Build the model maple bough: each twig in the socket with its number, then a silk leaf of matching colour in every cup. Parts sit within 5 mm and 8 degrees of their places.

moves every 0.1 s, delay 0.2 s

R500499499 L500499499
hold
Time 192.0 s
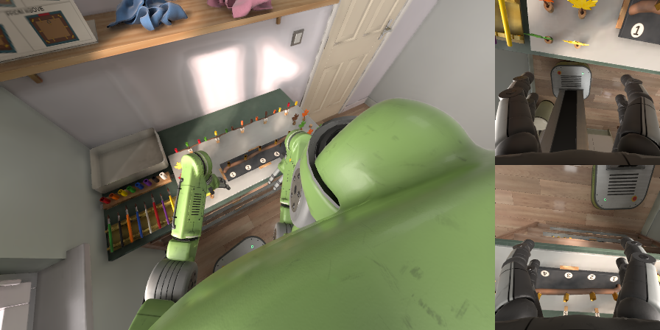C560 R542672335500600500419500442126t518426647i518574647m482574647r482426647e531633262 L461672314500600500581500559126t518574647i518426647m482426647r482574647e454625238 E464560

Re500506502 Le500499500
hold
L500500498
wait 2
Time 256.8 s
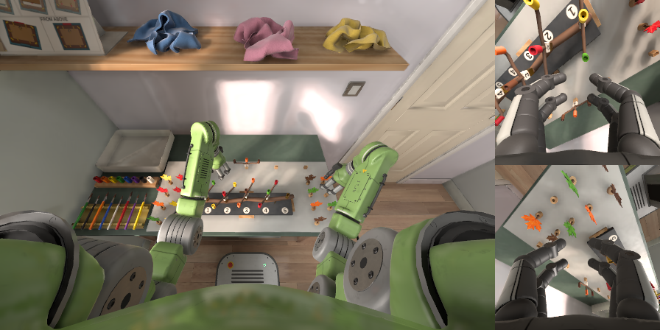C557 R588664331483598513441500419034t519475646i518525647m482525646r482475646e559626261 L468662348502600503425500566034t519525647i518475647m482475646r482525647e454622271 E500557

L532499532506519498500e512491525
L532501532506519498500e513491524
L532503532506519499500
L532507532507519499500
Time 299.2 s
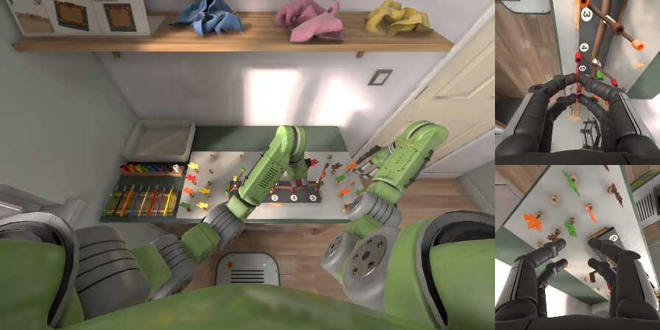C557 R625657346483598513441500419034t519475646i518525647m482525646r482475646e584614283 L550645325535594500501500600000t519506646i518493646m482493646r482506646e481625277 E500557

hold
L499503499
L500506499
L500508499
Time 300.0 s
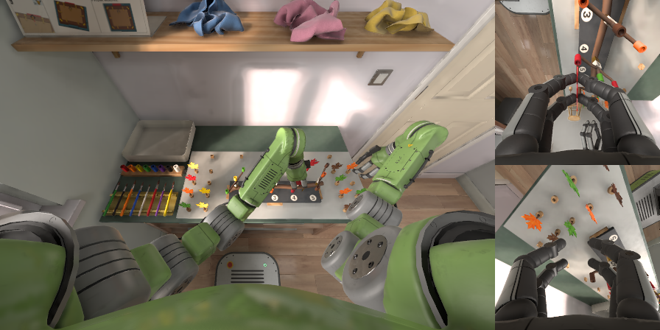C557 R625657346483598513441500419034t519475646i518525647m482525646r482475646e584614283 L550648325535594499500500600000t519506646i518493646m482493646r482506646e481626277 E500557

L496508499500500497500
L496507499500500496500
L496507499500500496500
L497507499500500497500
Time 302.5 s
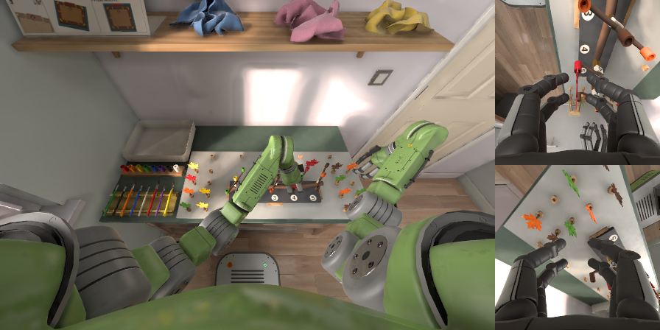C557 R625657346483598513441500419034t519475646i518525647m482525646r482475646e584614283 L549654325541591499501501600026t519521646i518479646m482479646r482521646e477631274 E500557

L488466503
L477470506
L464480510
L453490513
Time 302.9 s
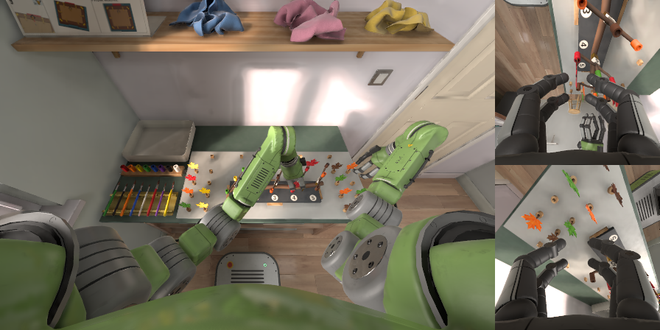C557 R625657346483598513441500419034t519475646i518525647m482525646r482475646e584614283 L547643326541591499500500600026t519521646i518479646m482479646r482521646e478627277 E500557

L447500514
Re501501501 L445507513500500500500e472499493
L445512512
L445515510500500500500
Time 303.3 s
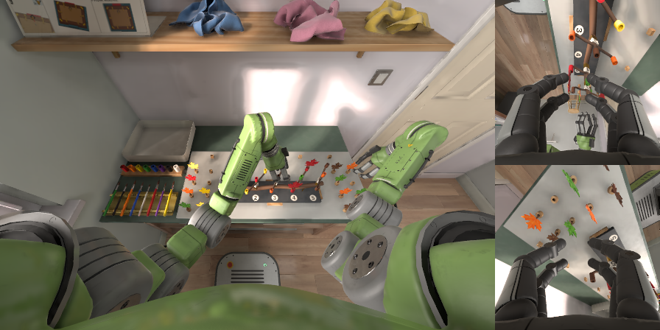C557 R625657346483598513441500419034t519475646i518525647m482525646r482475646e584614283 L530638331542591499500501600026t519521646i518479646m482479646r482521646e470625278 E500557

L446517509
R499499499 L447519508500500500500
L447521507
L448521505500500500500
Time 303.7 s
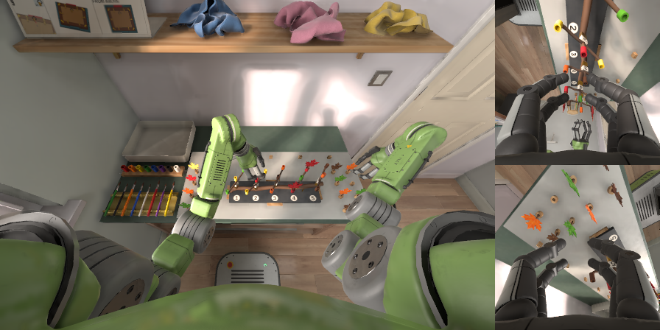C557 R625658346483598513441500419034t519475646i518525647m482525646r482475646e585615283 L508644336542591499500501600026t519521646i518479646m482479646r482521646e460627274 E500557

L448522503
L448523502501500500500
L448524501
L449524500500500500500
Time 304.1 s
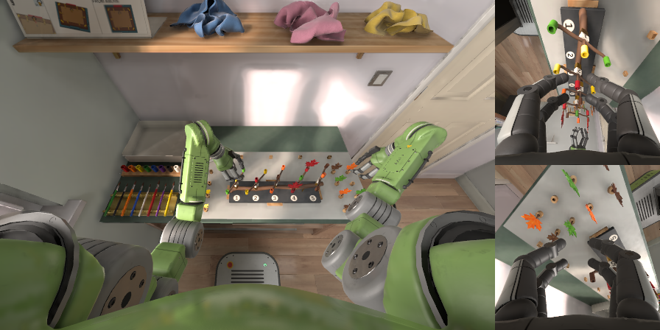C557 R625658346483598513441500419034t519475646i518525647m482525646r482475646e585615283 L487653339543590499500501600026t519521646i518479646m482479646r482521646e452629269 E500557

L449524499500500500500
L448525498
L449525497
L450526496500500500500
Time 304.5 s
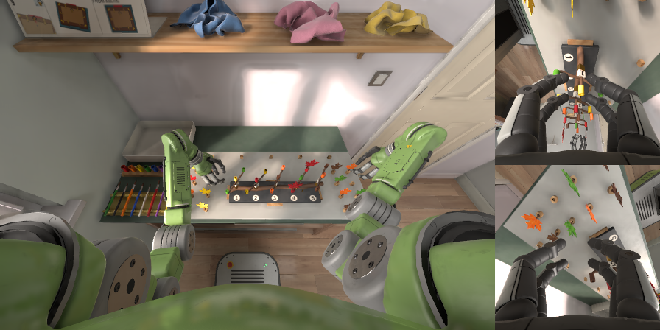C557 R625658346483598513441500419034t519475646i518525647m482525646r482475646e585615283 L466663339544590500500500600026t519521646i518479646m482479646r482521646e447630267 E500557

L450526495
L450527494
L452527492
L454527492
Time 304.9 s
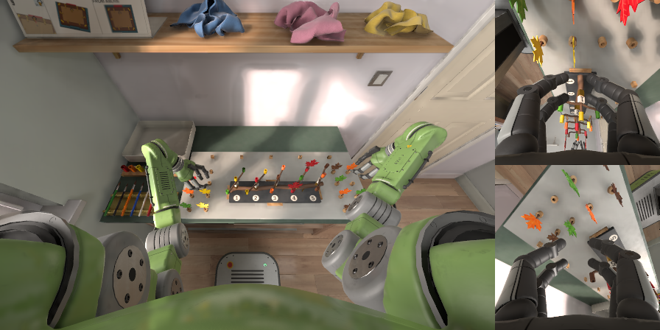C557 R625658346483598513441500419034t519475646i518525647m482525646r482475646e585615283 L445674338545589500501500600026t519521646i518479646m482479646r482521646e442631267 E500557

L464526493
L478526495
L490523497
L496518499
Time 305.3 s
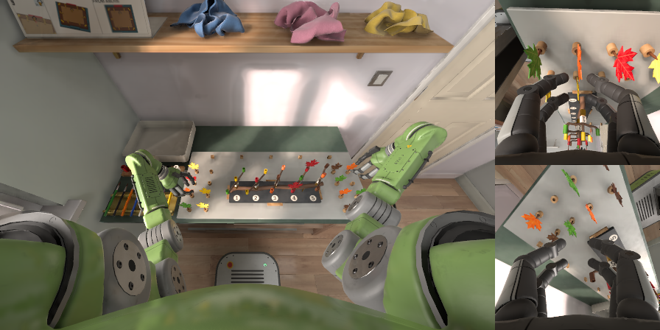C557 R625658346483598513441500419034t519475646i518525647m482525646r482475646e585615283 L427685335545589500501500600026t519521646i518479646m482479646r482521646e436632268 E500557

L500512500
hold
L500501499501500500500
hold
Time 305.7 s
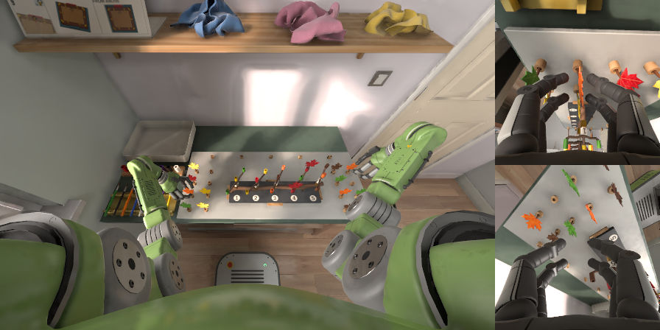C557 R625658346483598513441500419034t519475646i518525647m482525646r482475646e585615283 L424693335545589499501500600026t519521646i518479646m482479646r482521646e435634269 E500557

hold
Lt500496500i500505500m500504500r500496500
hold
Lt500496500
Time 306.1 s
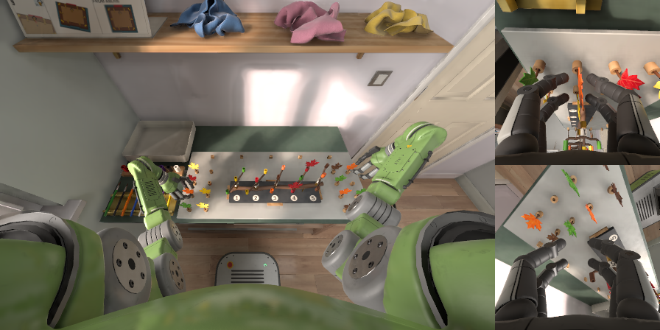C557 R625658346483598513441500419034t519475646i518525647m482525646r482475646e585615283 L424694335545589500501499600026t519521646i518479646m482479646r482521646e435634268 E500557

Lt500496500i500505500m500504500r500496500
Lt500496500i500505500m500504500r500496500
Lt500496500m500504500r500496500
Lt500496500i500505500m500504500r500496500
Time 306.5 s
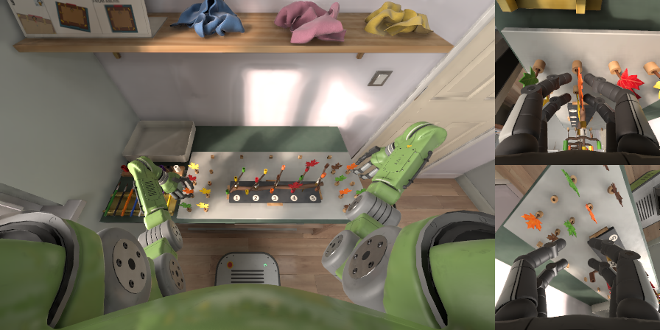C557 R625658346483598513441500419034t519475646i518525647m482525646r482475646e585615283 L425694335545590500501500600016t519516646i518484646m482483646r482517646e435634268 E500557

Lt500496500i500505500m500504500r500496500
Lt500496500i500505500m500504500r500496500
Lt500496500i500505500m500504500r500496500
Lt500496500i500505500m500504500r500496500
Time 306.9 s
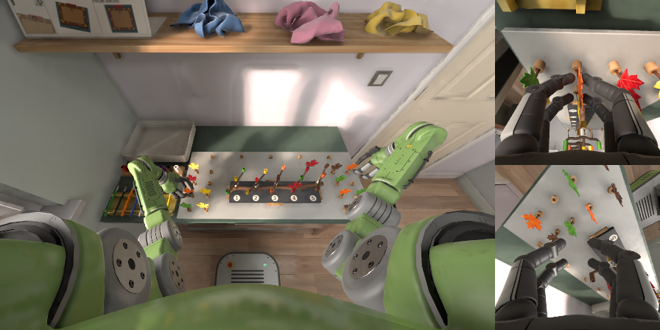C557 R625658346483598513441500419034t519475646i518525647m482525646r482475646e585615283 L425694335545590500501500600006t519511646i518489647m482487646r482513646e436634268 E500557

Lt500496500m500504500r500496500
Lt500501500i500500499m500504500r500496500
Lt500499500i500502499m500502500r500498500
Lt500496498i500508497m500504498r500496498
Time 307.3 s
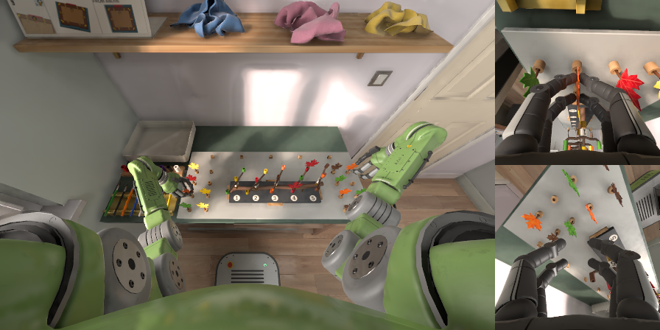C557 R625658346483598513441500419034t519475646i518525647m482525646r482475646e585615283 L424694335545590500501499600000t519508647i518493647m482492646r482508646e435634268 E500557

Lt500491496i500513495m500509495r500491495
Li500512495
Lm500508496r500492496
L500496499t500493497
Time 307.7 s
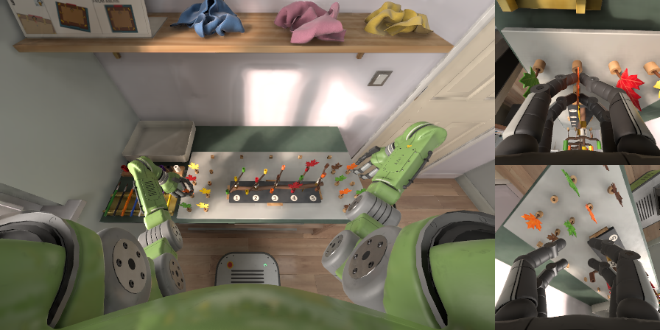C557 R625658346483598513441500419034t519475646i518525647m482525646r482475646e585615283 L425694335545590500501500600000t519508647i518494647m482493646r482507646e435634268 E500557

L500490499
L500485499
L499481499
L501475499
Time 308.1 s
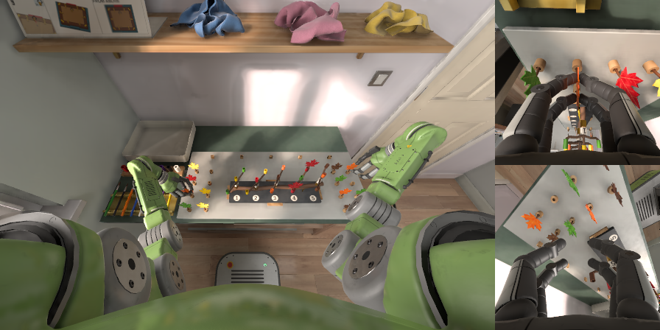C557 R625658346483598513441500419034t519475646i518525647m482525646r482475646e585615283 L425692335544590500501500600000t519507646i518495647m482493646r482506646e436634268 E500557

L505468498
L514462498500500500500
L524460497500500501500
L535461496
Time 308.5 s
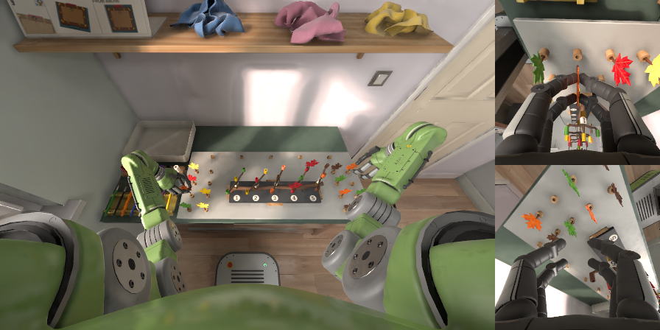C557 R625658346483598513441500419034t519475646i518525647m482525646r482475646e585615283 L426682335544590501501499600000t519507646i518495647m482493646r482506646e436631268 E500557

L542465495499500501500
L546470495
L549475496500500501500
L550479496
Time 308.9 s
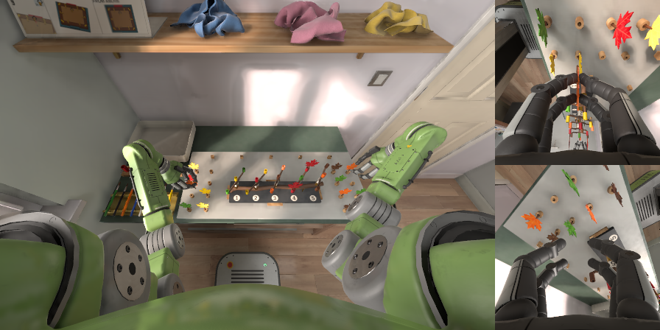C557 R625658346483598513441500419034t519475646i518525647m482525646r482475646e585615283 L438666334542591501500499600000t519507646i518495647m482493646r482506646e441627264 E500557

L551481495500500500500
L552483494500500500500
L553485494500500501500
L553487494500501501500
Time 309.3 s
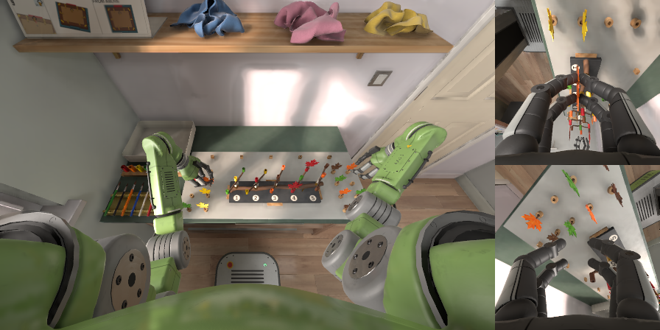C557 R625658346483598513441500419034t519475646i518525647m482525646r482475646e585615283 L459657332540592501500499600000t519507646i518495647m482493646r482506646e447626260 E500557

L553489495500501501500
L553490495500500501500
L553491495
L554492495500500500500
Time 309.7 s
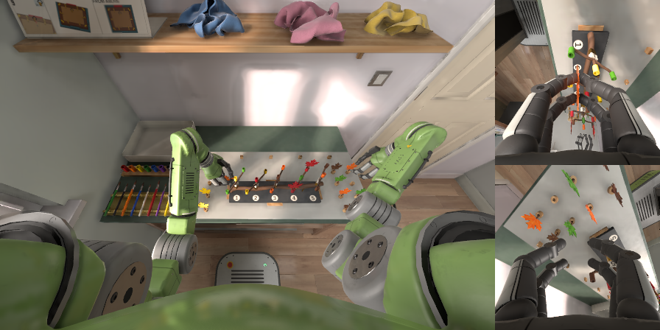C557 R625658346483598513441500419034t519475646i518525647m482525646r482475646e585615283 L481652330538593501501499600000t519507646i518495647m482493646r482506646e451628261 E500557

L554493495500500501500
L553494495
L551495495
L546497496501500500500
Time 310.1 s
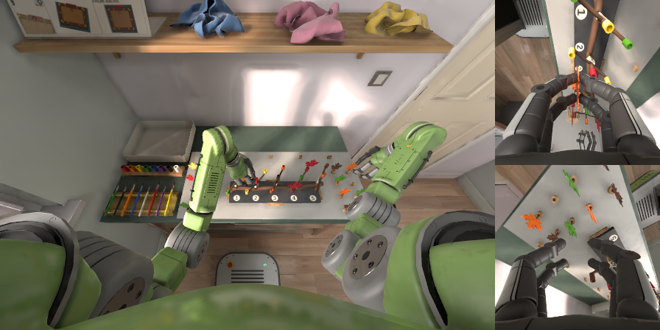C557 R625658346483598513441500419034t519475646i518525647m482525646r482475646e585615283 L504648328536593501500499600000t519507646i518495647m482493646r482506646e458630266 E500557

L539499496
L527503497
L514507498
L504507499
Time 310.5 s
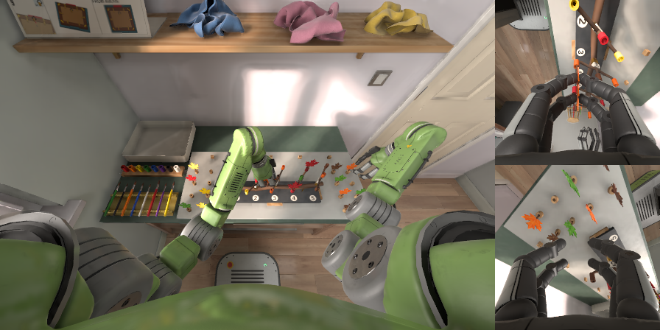C557 R625658346483598513441500419034t519475646i518525647m482525646r482475646e584615283 L523647327535594501500498600000t519507646i518495647m482493646r482506646e466630271 E500557

hold
hold
L499500499
hold
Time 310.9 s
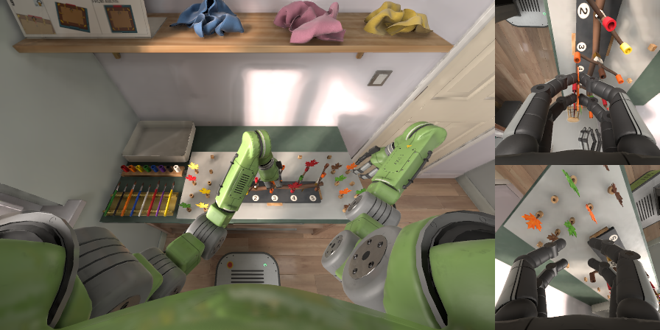C557 R625658346483598513441500419034t519475646i518525647m482525646r482475646e584615283 L527650327535594501500498600000t519507646i518495647m482493646r482506646e468632271 E500557

hold
L499504498
L499509498
L499511498500500501500
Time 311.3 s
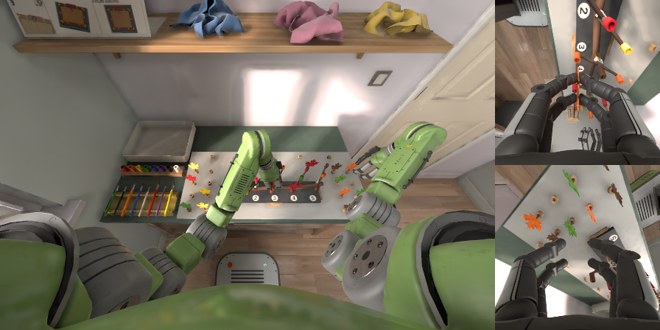C557 R625658346483598513441500419034t519475646i518525647m482525646r482475646e584615283 L527650327535594501500498600000t519507646i518495647m482493646r482506646e468632271 E500557

L499509499501500502500
L500508499501500503500
L501508499500500503500t500492496m500507497r500493497
L501507499500500503500
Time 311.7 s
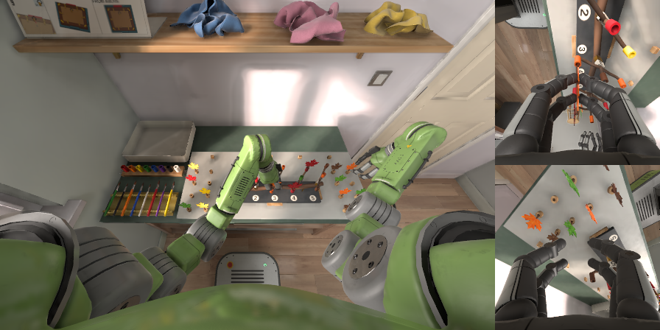C557 R625658346483598513441500419034t519475646i518525647m482525646r482475646e584615283 L527654326534594502500498600000t519507646i518495647m482493646r482506646e468634270 E500557

L501507499500500503500
L501506498
L500505498501500502500
L499503499
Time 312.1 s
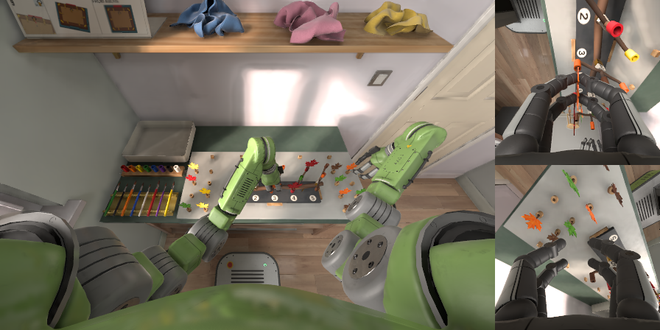C557 R625658346483598513441500419034t519475646i518525647m482525646r482475646e584615283 L528658326529596502501498600000t519507646i518494647m482493646r482506646e469634270 E500557

L499501499
hold
hold
Lt500496499i500505498m500504499r500496499
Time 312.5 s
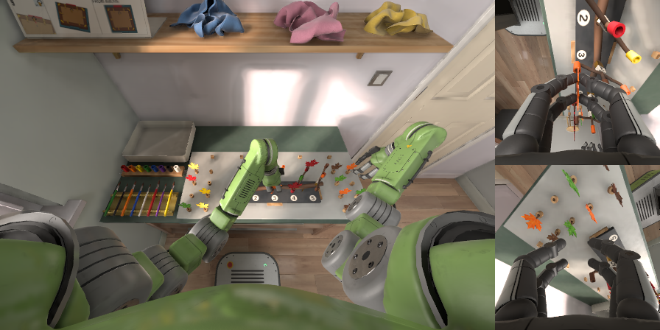C557 R625658346483598513441500419034t519475646i518525647m482525646r482475646e584615283 L528659326528596503501497600000t519507646i518494647m482493646r482506646e469634270 E500557

Lt500501500i500501500m500501500r500499500
Li500499500m500499500r500501500
Lt500501500i500498500m500498500r500502500
Lt500502500i500498500m500498500r500502500
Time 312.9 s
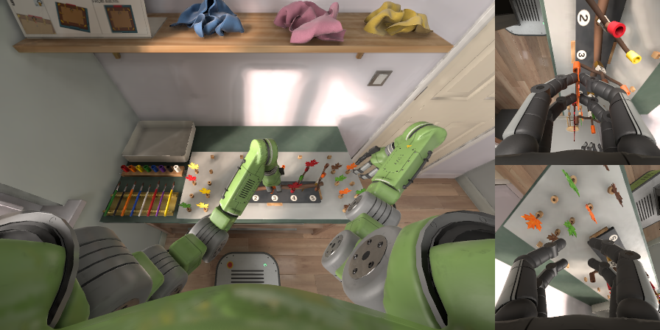C557 R625658346483598513441500419034t519475646i518525647m482525646r482475646e584615283 L528659326528596503501497600000t519508647i518494647m482493646r482507646e469634270 E500557

Lt500503500i500497500m500497500r500503500
Lt500509500i500490500m500491500r500509500
Lt500511499i500487499m500488500r500512500
Lt500509500
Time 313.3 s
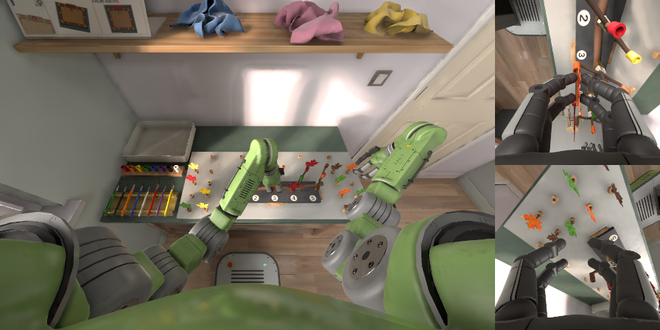C557 R625658346483598513441500419034t519475646i518525647m482525646r482475646e584615283 L528659326528596502501497600004t519511647i518491647m482490646r482510646e469634270 E500557

Li500493500
hold
hold
L499495499
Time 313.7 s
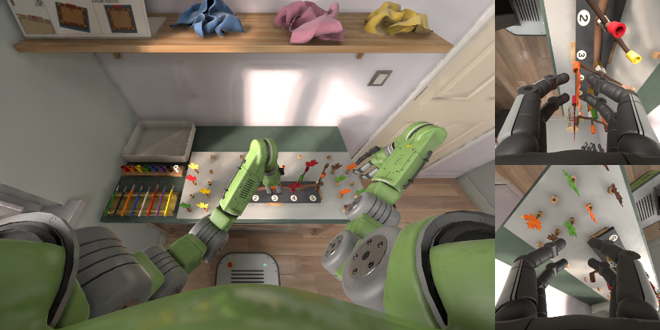C557 R625658346483598513441500419034t519475646i518525647m482525646r482475646e584615283 L528659326528596503501497600026t519521647i518479647m482479646r482521646e469634270 E500557

L499489499
L498479499
L497469500
L492464503500500499500
L483468507
